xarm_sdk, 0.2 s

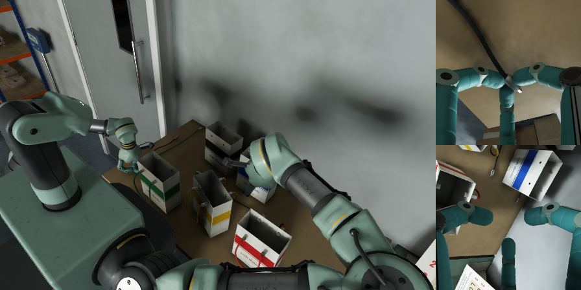R 437 -199 1220, 44 25 -86, 89 -5 44, 40, tips 0 -28 133, 24 14 133, -24 14 133. L 377 360 871, -1 0 -100, 12 -99 0, 10, tips 0 15 132, 10 -8 131, -9 -7 131. Base. Camera -44 -408 1801, 59 44 -68, 64 -76 6
right.set_servo_cartesian([437.5, -199.1, 1220.0, 152.7, -14.4, 93.8])
right.set_gripper_position(239)
right.move_thumb(0.0, -27.8, 132.7)
right.move_index(24.3, 14.2, 132.8)
right.move_middle(-24.2, 14.1, 132.8)
left.set_servo_cartesian([377.4, 360.1, 870.8, 180.0, 0.3, 6.7])
left.set_gripper_position(61)
left.move_thumb(0.0, 14.6, 132.2)
left.move_index(9.8, -8.1, 131.0)
left.move_middle(-9.3, -7.5, 130.6)
base.move(0.0, 0.0, 0.0)

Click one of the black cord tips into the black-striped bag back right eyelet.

right.set_servo_cartesian([437.6, -199.3, 1220.2, 152.7, -14.5, 93.8])
right.set_gripper_position(242)
right.move_thumb(0.0, -28.4, 132.2)
right.move_index(24.2, 14.4, 132.3)
right.move_middle(-24.7, 13.6, 132.2)
left.set_servo_cartesian([412.5, 364.1, 914.3, 180.1, -0.3, 6.7])
left.set_gripper_position(0)
left.move_thumb(0.0, 9.9, 129.7)
left.move_index(6.0, -3.6, 128.3)
left.move_middle(-7.5, -4.4, 129.6)
